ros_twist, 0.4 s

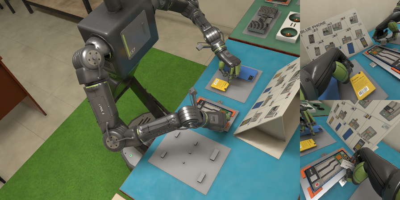R 478 -44 40, -19 35 -92, 87 49 0, 12, tips 17 27 107, 17 65 108, 7 44 67, -10 42 60, -21 40 54. L 439 167 63, 27 -40 -87, -91 20 -37, 0, tips 21 -44 80, 17 -48 125, 6 -44 74, -10 -40 66, -22 -39 59. Base. Camera 750 -620 1010, -47 43 -77, 81 56 -18

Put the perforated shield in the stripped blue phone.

right_twist: {linear: {x: -0.001, y: 0.100, z: -0.025}, angular: {x: 0.01, y: 0.00, z: -1.01}}
right_gripper: {position: 0.000}
right_thumb: {thumb_x: 0.001, thumb_y: 0.005, thumb_z: -0.002}
right_index: {index_x: 0.001, index_y: -0.003, index_z: -0.001}
right_middle: {middle_x: 0.000, middle_y: 0.001, middle_z: -0.003}
right_ring: {ring_x: 0.000, ring_y: 0.002, ring_z: -0.005}
right_little: {little_x: 0.001, little_y: 0.003, little_z: -0.006}
left_twist: {linear: {x: 0.000, y: 0.002, z: 0.000}, angular: {x: 0.00, y: 0.00, z: 0.00}}
left_gripper: {position: 0.000}
left_thumb: {thumb_x: 0.000, thumb_y: 0.000, thumb_z: 0.000}
left_index: {index_x: 0.000, index_y: 0.000, index_z: 0.000}
left_middle: {middle_x: 0.000, middle_y: 0.000, middle_z: 0.000}
left_ring: {ring_x: 0.000, ring_y: 0.000, ring_z: 0.000}
left_little: {little_x: 0.000, little_y: 0.000, little_z: 0.000}
cmd_vel: {linear: {x: 0.000, y: 0.000}, angular: {z: 0.000}}
